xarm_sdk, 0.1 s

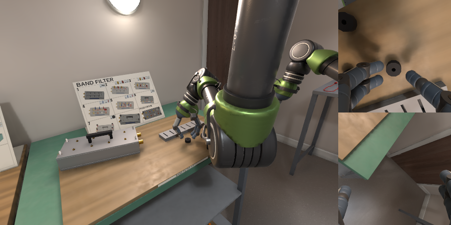R 394 -221 146, 67 -7 -74, 62 -48 62, 126, tips 0 -75 146, 12 74 147, -12 74 147. L 457 128 51, 0 0 -100, 28 96 0, 32, tips 0 25 146, 12 -24 146, -12 -24 146. Base. Camera -70 411 404, 86 -34 -38, -39 -92 -6
right.set_servo_cartesian([394.4, -221.4, 146.0, 140.1, -16.2, 65.6])
right.set_gripper_position(850)
right.move_thumb(0.0, -74.8, 145.6)
right.move_index(11.5, 73.7, 146.7)
right.move_middle(-11.5, 73.7, 146.7)
left.set_servo_cartesian([457.5, 127.6, 50.8, 179.9, 0.1, 163.7])
left.set_gripper_position(217)
left.move_thumb(0.0, 25.2, 145.5)
left.move_index(11.5, -24.2, 146.5)
left.move_middle(-11.5, -23.9, 146.2)
base.move(0.0, 0.0, 0.0)

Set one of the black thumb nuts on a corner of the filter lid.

right.set_servo_cartesian([394.6, -221.4, 145.8, 140.0, -16.1, 65.7])
right.move_index(11.5, 73.6, 146.8)
right.move_middle(-11.5, 73.6, 146.8)
left.set_servo_cartesian([457.2, 126.9, 33.2, 179.9, 0.3, 163.4])
left.set_gripper_position(219)
left.move_thumb(0.0, 25.2, 145.7)
left.move_index(11.5, -25.0, 146.5)
left.move_middle(-11.5, -24.3, 146.2)
